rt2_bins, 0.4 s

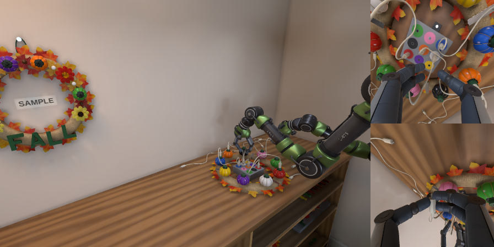R 575 35 132, 50 32 -81, -85 38 -37, 4, tips 0 -11 128, 12 9 130, -12 11 130. L 595 259 126, -7 -12 -99, 90 42 -12, 23, tips 0 19 145, 12 -22 147, -12 -21 146. Base. Camera -89 1071 630, 81 -50 -31, -53 -85 -3

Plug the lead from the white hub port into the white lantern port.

0 128 128 128 128 128 128 255 128 128 128 128 128 128 128 128 128 128 128 127 129 126 128 228 128 132 129 128 131 129 128 130 129 128 128 128
